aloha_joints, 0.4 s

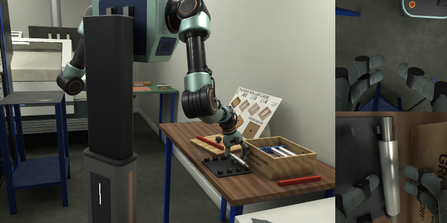R joints -30 18 106 -3 -60 53, 317 -381 34, 31 -26 -92, 70 -60 40, 32, tips 0 -25 146, 12 24 147, -12 24 147. L joints -21 21 123 20 -100 12, 303 299 137, 0 0 -100, -100 0 0, 18, tips 0 18 145, 12 -17 147, -12 -17 147. Torso joints 936. Base. Camera -787 -681 525, 82 52 -24, 54 -84 3
[-0.370, 0.367, 2.147, 0.347, -1.740, 0.202, 0.14, 0.000, 0.018, 0.145, 0.012, -0.017, 0.147, -0.012, -0.017, 0.147, -0.515, 0.322, 1.848, -0.045, -1.047, 0.924, 0.25, 0.000, -0.025, 0.146, 0.012, 0.024, 0.147, -0.012, 0.024, 0.147, 0.936, 0.000, 0.000, 0.000]

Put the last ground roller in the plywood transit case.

[-0.370, 0.367, 2.147, 0.347, -1.740, 0.202, 0.14, 0.000, 0.017, 0.145, 0.012, -0.017, 0.147, -0.012, -0.017, 0.147, -0.516, 0.322, 1.850, -0.045, -1.046, 0.925, 0.16, 0.000, -0.020, 0.146, 0.012, 0.017, 0.147, -0.012, 0.017, 0.147, 0.935, 0.000, 0.000, 0.000]
